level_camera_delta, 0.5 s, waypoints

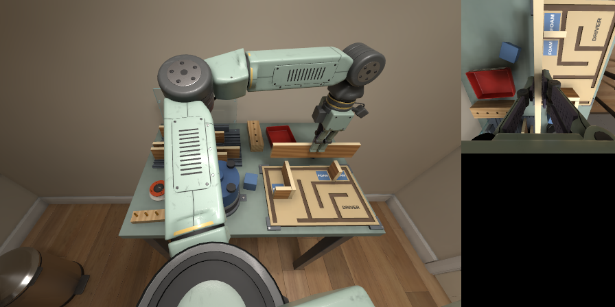R 272 411 397, 0 100 0, 1 0 -100, 11. Base. Head -14 49. Camera 543, 0 75 66, 100 0 0

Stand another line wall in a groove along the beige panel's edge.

R501551500500500499489 B500500500 E500500
